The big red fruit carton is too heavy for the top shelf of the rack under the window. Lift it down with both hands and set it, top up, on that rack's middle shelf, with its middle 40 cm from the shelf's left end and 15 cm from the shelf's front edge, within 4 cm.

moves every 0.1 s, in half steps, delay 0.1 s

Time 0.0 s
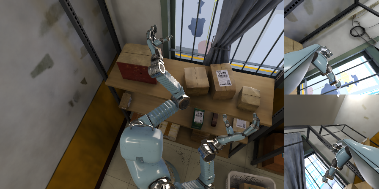C560 R581728346513483598589460481108t516523626i525655627m507655627r489656622l472656603e542819274 L493689460577488563562489422108t516477626i525345627m507345627r489344622l472344603e515759388

hold
Lt507496502i500496499m500499500
Lt536473500i501482492m500487499r500495499l500499499
Lt559442483i502468480m499463490r498480493l496495495
Lt553418456i503462468m498456482r495467484l491490489
Lt513414439i503471469m498456468r493463476l486483479
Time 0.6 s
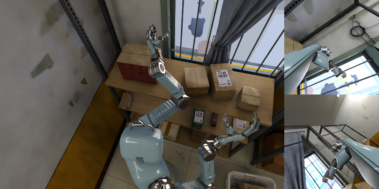C560 R581728346513483598589460481108t516523626i525655627m507655627r489656622l472656603e542819274 L493690460577488563562489422108t554451626i526326619m506327626r488336621l471344603e515759388

Lt482438451r494472475l487483477
Lt478470476i501494491m500488485r497485481l491487480
R500500500 Lt487490494m500496494l496495491
Lt492496497l498498495
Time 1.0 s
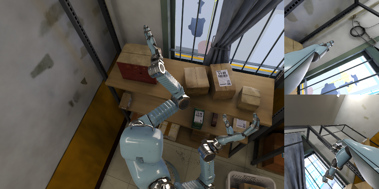C560 R581728346513483598589460481108t516523626i525655627m507655627r489656622l472656603e542819274 L493690460577488563562489422057t565364563i529297588m505284594r481296592l457326580e515759388

Rt507504501i500504499m500501500 Ll499499497
Rt536527500i501518492m500513499r500505499 Ll500500499
Rt559558483i502532480m499537490r498520493l496505495
Rt553582457i503538468m498544482r495533484l491510489
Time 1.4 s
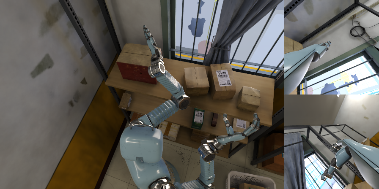C560 R581729346513483598589460481108t529530628i525662625m507659627r489657622l472656603e542819274 L493690460577488563562489422055t557360561i529296587m505282591r481294588l455324575e515759388

Rt513586439i503529469m498544468r493537476l486517478
Rt483562451r494528475l487516477
Ri501506491m500512485r497515481l491513480
Rt485511493m500504494l496505491
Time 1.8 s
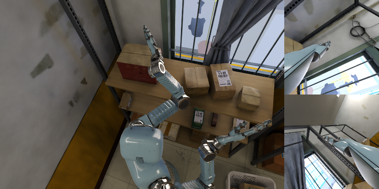C560 R581728346513483598589460481063t575629569i529702590m505714597r482700597l460670587e542819274 L493690460577488563562489422055t557360560i529296587m505282591r481294588l455325576e515759388

Rt492504497l499502495
Rt497501499l499502496 L494498499
Rt499501499l500501498 L488496501502500502500
Rt498501500 L472496505506502501500
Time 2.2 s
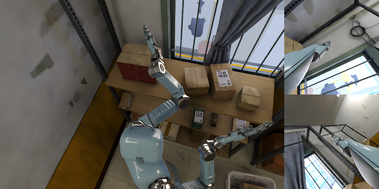C560 R581729346513483598589460481056t560639561i529704587m505718591r481706588l456676577e542819274 L493689460577488563562489422055t557360560i529296587m505282591r481294588l455325576e515758388

Rl500499501 L457494509508504503500
Rt501500500 L439492513511504505500
Rt499500500 L421490517513504505500
L409492518515504506500
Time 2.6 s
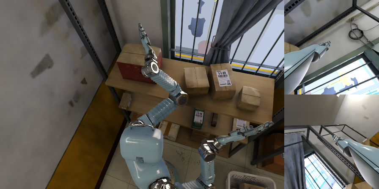C560 R581729346513483598589460481055t559640561i529704587m505718591r481706588l456675577e542819274 L484688462578486560560496420055t557360561i529296587m505282591r481294588l455325576e511757393

L401496517517506508500
Rt495502500 L397504518517508506500
Rt497501500 L395512516515510506500
Rt499501500 L399524513511510507500
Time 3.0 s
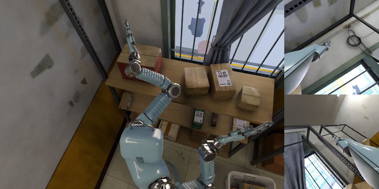C560 R581729346513483598589460481055t558640561i529704587m505718591r481706588l455676576e542819274 L463687466582483554556509417055t557360561i529296587m505282591r481294588l455325576e500752405

Rt501500500 L405536513509512505500
L411550512506514503500
L419562511504514504500
L429572510500514504500
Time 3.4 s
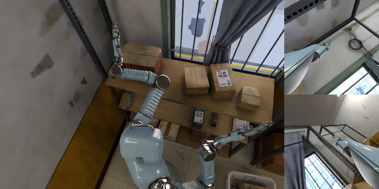C560 R581728346513483598589460481054t557641561i529704587m505718591r481706588l455676576e542819274 L442695469588483544546518413054t557360560i529296587m505282591r481294588l455325576e484748415

Rt501500500 L436580507496514504500
L450574506494512505500
Rt499500500 L466562506494510503500e440556523
Rt497501500e500500500 L476554505492510503500e436606523
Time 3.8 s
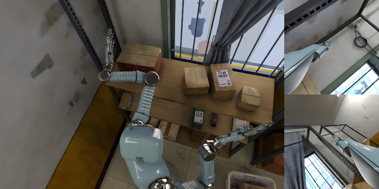C560 R581728346513483598589460481055t559640561i529704587m505718591r481706588l455676576e542819274 L428712471593486534536519409055t557360560i529296587m505282591r481294588l455325576e470748421

L476554503492508503500e433612516
Rt497501499 L472570503492510503500e430610504
Rt501500500 L470586503492514503500e425612492
L474594503490516503500e434602483
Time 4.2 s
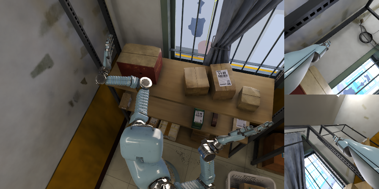C560 R581729346513483598590460481054t556641561i529704587m505718591r481706588l455676576e543819274 L422726471596489527528515405055t557360560i529296587m505282591r481294588l455325576e455772424

Rt501500500 L480598500489514505500e445588478
L488596499489514505500e452584471
L492596501489514505500e454586463
L492596499489514505500e450586453
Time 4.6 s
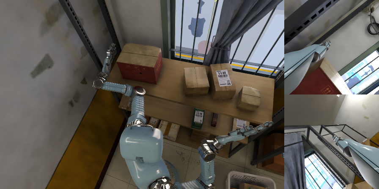C560 R581728346513483598590460481054t558641561i529704587m505718591r481706588l455676576e542819274 L418748471599494516516508402055t557360560i529296587m505282591r481294588l455325576e442793419

Rt501500500 L492596497487514506500e450582447
L494590497489512505500e452572445
R500500498t499500500 L494582497491510505500e456560447
Rt497501500 L494566497491510505500e461544454
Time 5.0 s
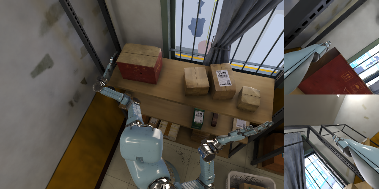C560 R581729346513483598589460481055t559640560i529704587m505718591r481706588l455676576e542819274 L416769470600499506506499400055t557360560i529296587m505282591r481294588l455325576e431811408

L496552496492508503500e468530463
Rt496501500 L498536496494504503500e479522472
Rt501500500 L498522498e486514479
Rt501500500 Le491506489
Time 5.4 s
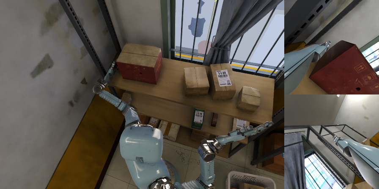C560 R581728346513483598589460481054t556641561i529704587m505718591r481706588l455676576e542819274 L415781469600502500500494400055t557360560i529296587m505282591r481294588l455325576e424818399

L500502498500500500500
hold
hold
Rt501500500
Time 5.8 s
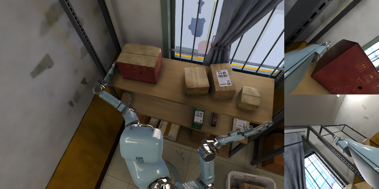C560 R581729346513483598589460481054t557641561i529704587m505718591r481706588l455676576e542819273 L415783469600502500500493400055t557360560i529296587m505282591r481294588l455325576e423819398

R498498500
R493496507496500496500t499500500
R488492517491498491500t497501500e507494505
R481490528488498485500e507492509
R472486537484498482500t497501500e510488513
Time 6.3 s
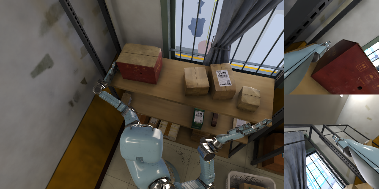C560 R579728349512487598588455484054t558640561i529704587m505718591r481706588l455676576e543818274 L415783469600502500500494400055t557360560i529296587m505282591r481294588l455325576e423820398

R465484544479498476500t501500500e512482515
R456482553475498471500t501500500e516478516
R448482558472498465500e516474518
R439482563469498457500t501499500e518472520
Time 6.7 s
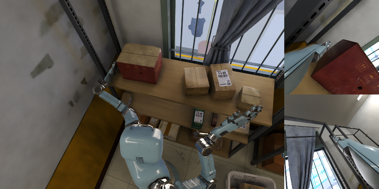C560 R570725360510503600576436494054t558640561i529704587m505718591r481706588l455676576e546814278 L415783469600502500500494400055t557360560i529296587m505282591r481294588l455325576e423819398

R429484568468498451500e519468522
R421484571468498445500t499500500e519462526
R415488572467500439500e519458528
R410492573468502433500t499501500e519454528
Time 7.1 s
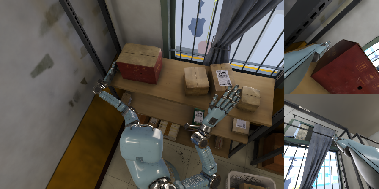C560 R556722374513521597551414511055t558640561i529704587m505718591r481706588l455676576e550807283 L415783469600502500500493400055t557360560i529296587m505282591r481294588l455325576e423819398

R403496571470502429500e519450530
R399502568471502423500e517446530
R397508566475504416500e515444530
R396514562480504412500t501500500e512442531
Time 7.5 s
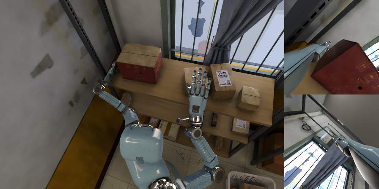C560 R533722391534531589492407535054t558640561i529704587m505718591r481706588l455676576e554796290 L415783469600502500500493400055t557360560i529296587m505282591r481294588l455325576e423820398

R396520556484502409500e511438529
R399526552487502405500t499500500e507434529
R405530547493502402500t497501500e505432528
R408534542497502402500e501430528
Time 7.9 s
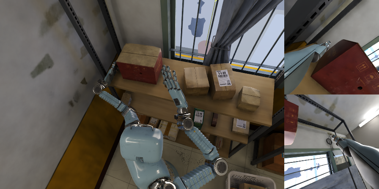C560 R514726403551513585441433546055t560640561i529704587m505718591r481706588l455676576e556782297 L415783469600502500500493400055t557360560i529296587m505282591r481294588l455325576e423820398

R416538540501500401500t496501500e497430527
R421540535505498401500t500500499e495428525
R431542530509496400500t501500500e491426523
R439544527513494402500e490428519
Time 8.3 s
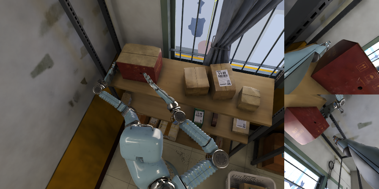C560 R495732412547472584412493547054t555641560i529704587m505718591r481706588l455676576e555767303 L415783469600502500500493400055t557360560i529296587m505282591r481294588l455325576e423819398

R446544522516492406500e486424518
R456542521516492408500e482424516
R464538518520490411500t501500500e479430514
R469540514521488415500e477436513
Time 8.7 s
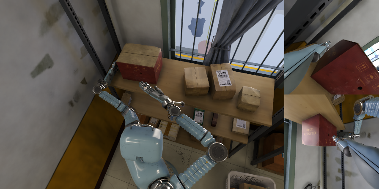C560 R480742418503438578431556546054t558640561i529704587m505718591r481706588l455676576e552751307 L415783469600502500500494400055t557360560i529296587m505282591r481294588l455325576e423820398

R477536511521486417500t499500500e475436511
R485532510521486421500t497501500e475438507
R491528509522486427500e473442507
R495524507520484431500t496501500e470442505
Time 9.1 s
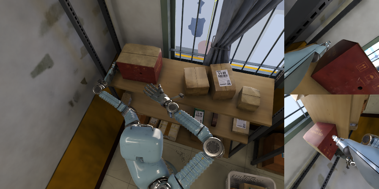C560 R473750420455439565470579553054t558640561i529704587m505718591r481706588l455676576e547738310 L415783469600502500500493400055t557360560i529296587m505282591r481294588l455325576e423820398

R499520506519484435500t500500499e472448503
R502516504518486442500t501500500e474456503
R504514504516486448500
R506512503517486452500
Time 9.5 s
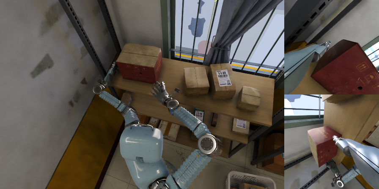C560 R471755421423460550501577563054t557641560i529704587m505718591r481706588l455676576e541727311 L415783469600502500500493400055t557360560i529296587m505282591r481294588l455325576e423819398

R506508501515486456500
R508506501512488462500t501500500
R508504501511490469500
R506502499509492475500t499500500
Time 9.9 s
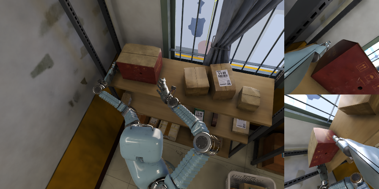C560 R472758421409482538517567572055t559640561i529704587m505718591r481706588l455676576e536720311 L415783469600502500500493400055t557360560i529296587m505282591r481294588l455325576e423819398

R504500500506494481500t497501500
R506500499505496487500
R502500498503498492500t497501500
Rt501500500
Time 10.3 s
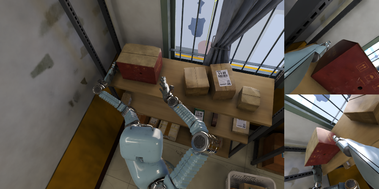C560 R473759421406493533523561576054t557641561i529704587m505718591r481706588l455676576e534717311 L415783469600502500500493400055t557360560i529296587m505282591r481294588l455325576e423819398

Rt501500500
hold
Rt501500500
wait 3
R502498498t498501500
hold
hold
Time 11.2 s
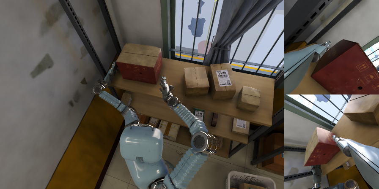C560 R473759421406494534523560576055t560640561i529704587m505718591r481706588l455676576e534716311 L415783469600502500500493400055t557360560i529296587m505282591r481294588l455325576e423819398

Rt501500500
Rt501500500
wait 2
Rt499500500
Rt498501500
R500500498
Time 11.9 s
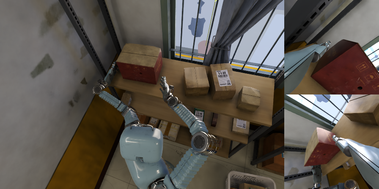C560 R473759421406494534523560576055t558640561i529704587m505718591r481706588l455676576e534716311 L415783469600502500500493400055t557360560i529296587m505282591r481294588l455325576e423819398

hold
hold
Rt501500500
Re506506499
Rt499500500e506508499
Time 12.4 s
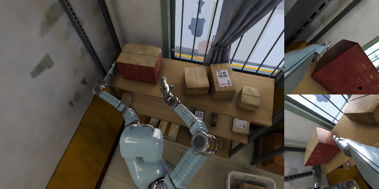C560 R473759421406494534523560576054t558640561i529704587m505718591r481706588l455676576e534716311 L415783469600502500500493400055t557360560i529296587m505282591r481294588l455325576e423819398

Rt497501500e508508499
R500500502e509512505 L504498502
R499502512t496501500e507520511 L509498507e498502496
R497504530t500500499e503534524 L518498516e497506492
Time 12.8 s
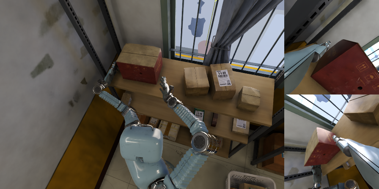C560 R473759421406493533523560576054t557641561i529704587m505718591r481706588l455676576e534717311 L415783470600502500500493400055t557360560i529296587m505282591r481294588l455325576e423819398

R494510555t501500500e497556543 L529498527e504506498
R492514573e486568556 L538498534
R488514570500500498500e476560551 L542500538500498500500
R480506553 L539498528500496500500
